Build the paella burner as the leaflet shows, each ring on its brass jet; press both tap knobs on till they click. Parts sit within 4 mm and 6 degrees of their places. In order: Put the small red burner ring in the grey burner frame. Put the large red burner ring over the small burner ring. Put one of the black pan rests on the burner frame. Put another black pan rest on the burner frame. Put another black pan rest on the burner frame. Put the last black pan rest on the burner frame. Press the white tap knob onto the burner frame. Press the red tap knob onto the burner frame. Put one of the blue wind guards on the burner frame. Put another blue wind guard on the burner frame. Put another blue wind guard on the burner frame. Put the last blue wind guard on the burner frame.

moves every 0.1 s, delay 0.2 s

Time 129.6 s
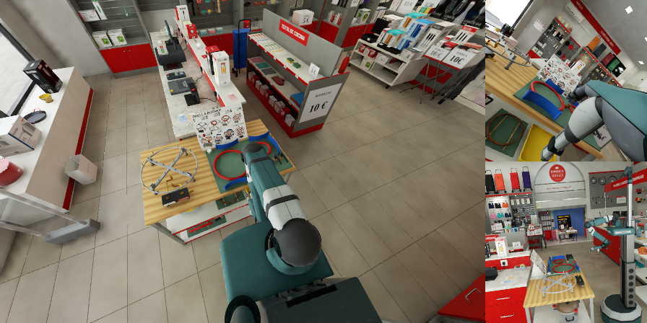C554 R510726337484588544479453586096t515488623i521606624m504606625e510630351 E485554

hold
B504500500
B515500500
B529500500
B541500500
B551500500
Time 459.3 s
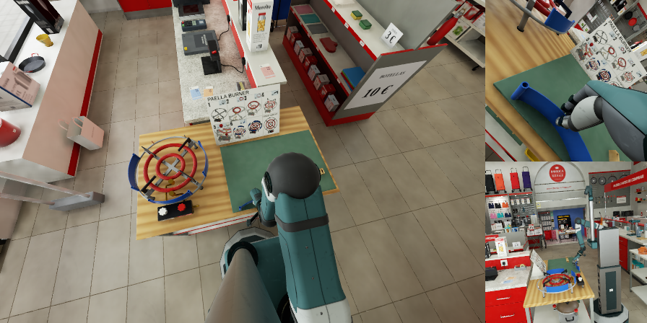C566 R517717291509600502468501595000t515539625i522554627m504554626e523576274 E577566

Rt502520492i498487494m500496497
Rt502520491i499487494m500495497
Rt503520492i499486494m501493497
hold
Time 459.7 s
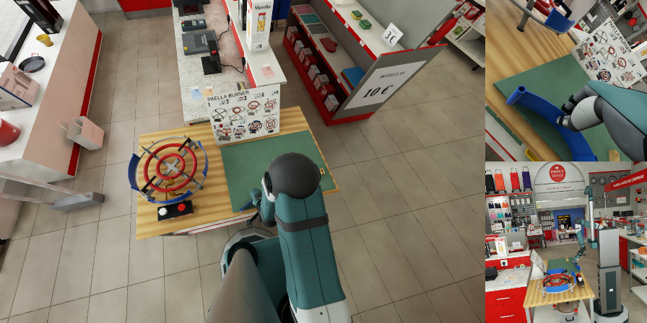C566 R517717291509600502468501595000t515540624i520553626m504553625e523576274 E577566

hold
R501493500
R503485501500501500500
R513478508500504500500
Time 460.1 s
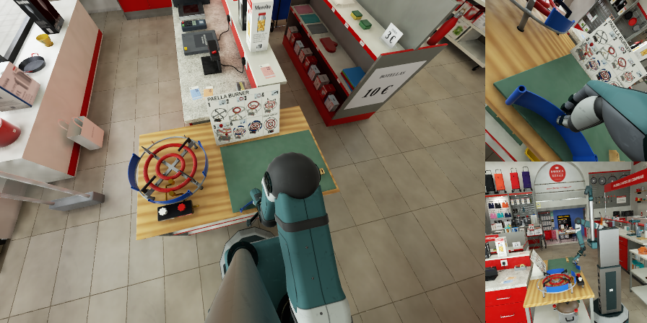C566 R517717291509600502468501595000t515541624i522552626m505553625e523576274 E577566

R524474517500508500500
R536477522500511500500
R544482524500513500500
R548484523500513500500
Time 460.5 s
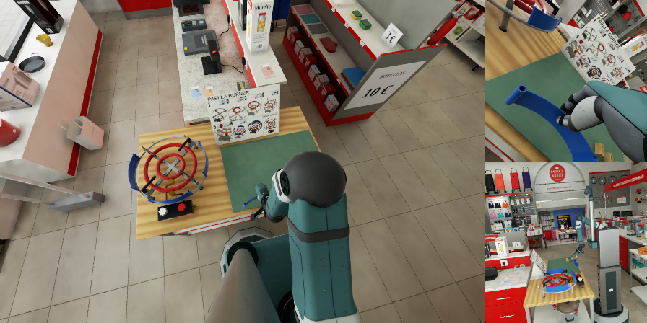C566 R524707296509600501476501597000t515541624i522552626m505553625e528567270 E577566

R551484522500513500500
R553485518500513499500
R554485515500513499500
R554486512500512499500
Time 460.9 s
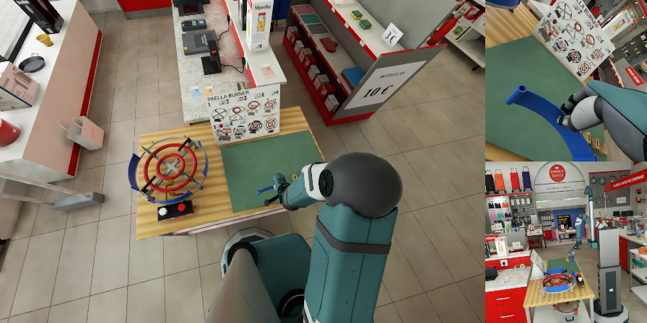C566 R544700306509600499496501600000t515541624i522552626m505553625e542560265 E577566

R555485509500512499500
R555486506500512500500
R555486503500512500500
R556486500500512499500
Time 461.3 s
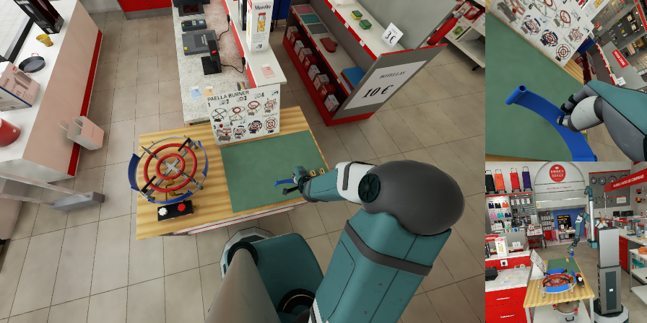C566 R567694311509600497515502599000t515541624i522552626m505553625e554556260 E577566

R556486497500512499500
R556487495500512499500
R556487493500511499500
R555487489500511499500
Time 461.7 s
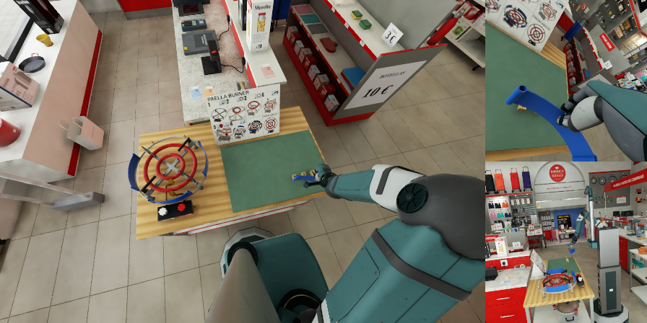C566 R590688311508600496533501595000t515541624i522552626m505553625e564554254 E577566

R554487486500511500500
R553487484500511500500
R553487483500511499500
R552487480500510499500
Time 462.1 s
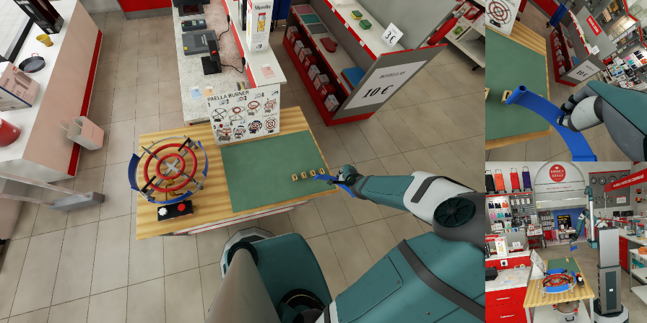C566 R613682307507600494548502588000t515541624i522552626m505553625e573553248 E577566

R549488478500510499500
R540490480500508500500
R529493485500506500500
R515497491
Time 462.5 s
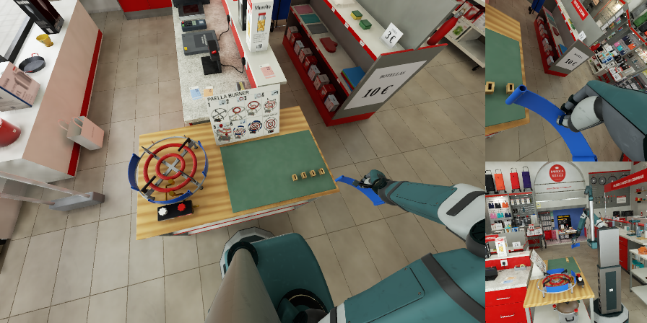C566 R636677298506600493562501578000t515541624i522552626m505553625e581552240 E577566

R506499496t504520492i498487495
hold
R500499499500500500500
hold
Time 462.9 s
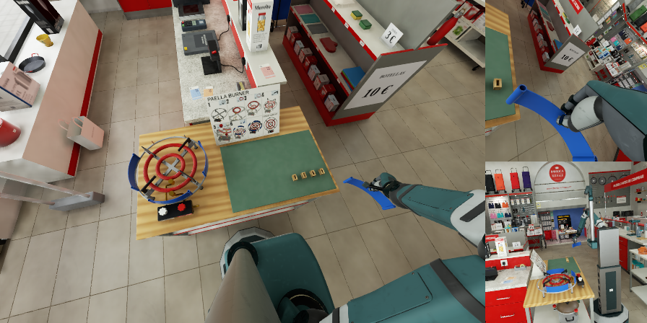C566 R640676295506600493564501577000t515541624i521553626m505553625e583552239 E577566

B495500500
B487500500
B477500500
B468500500
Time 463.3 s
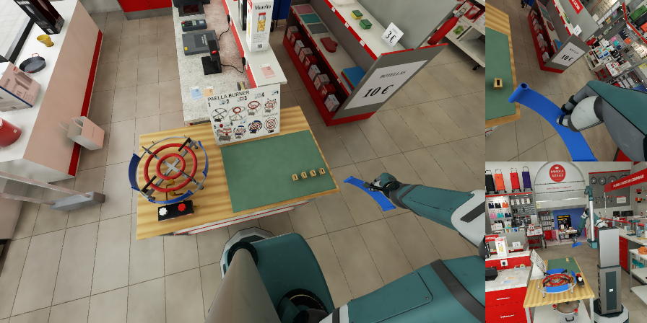C566 R640676295506600493564502577000t515541624i520553626m505553625e582552239 E577566

B459500500
B452500500
B446500500
B440500500
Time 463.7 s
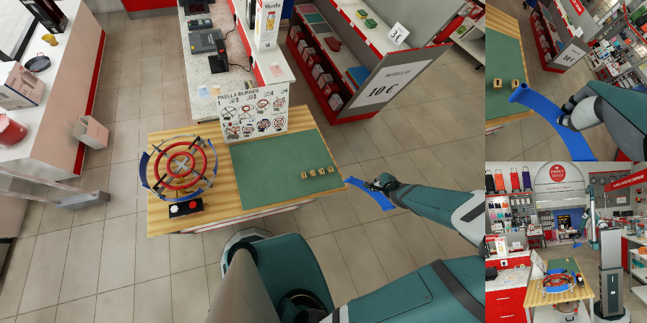C566 R640676295506600493564501577000t516541624i520553626m505553625e585552239 E577566

B436500500
B433500500
B432500500
B431500500
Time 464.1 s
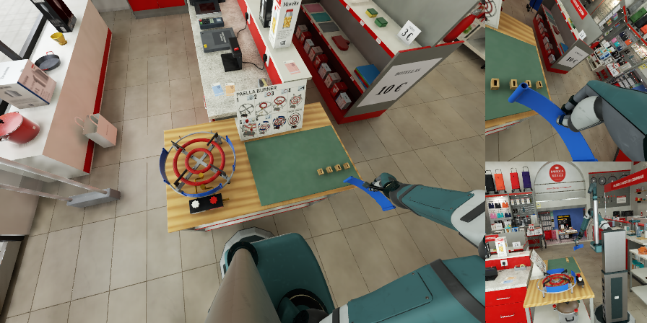C566 R640676295506600493564501577000t516541624i520553626m505553625e586552240 E577566

B433500500
B436500500
B440500499
B445500499
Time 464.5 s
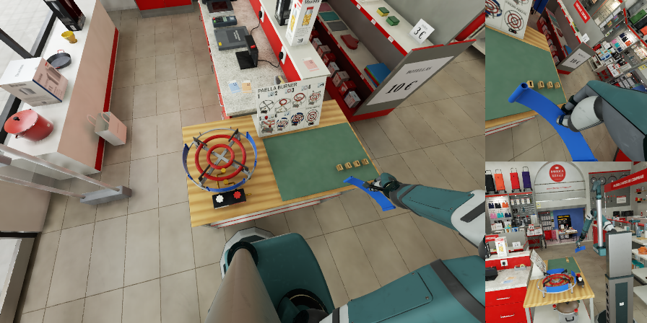C566 R640676295507600493564501577000t516541624i520553626m505553625e586552240 E577566

B452500500
B459500500
B467500500
B476500500
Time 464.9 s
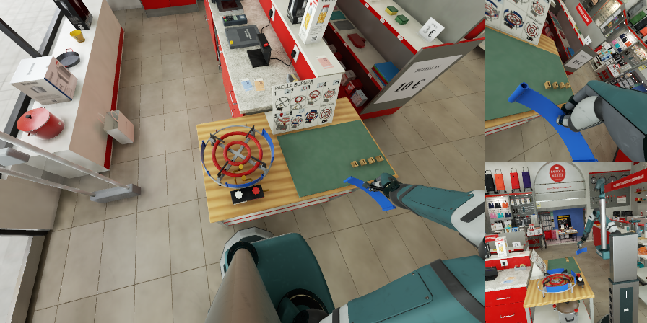C566 R640676295507600493564501577000t516541624i520553626m505553625e583552239 E577566

B485500500
R502501500 B494500501
B500500504
B501500510
